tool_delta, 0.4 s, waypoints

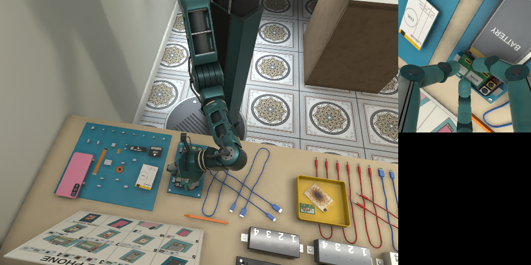R -72 805 276, -38 92 1, 92 38 -13, 23, tips 0 -16 151, 19 11 153, -19 11 153. Base. Camera 860, -1 88 48, 100 1 0

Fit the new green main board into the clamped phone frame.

R501503508499501500485t500500500i493496497m508496496 B500500500
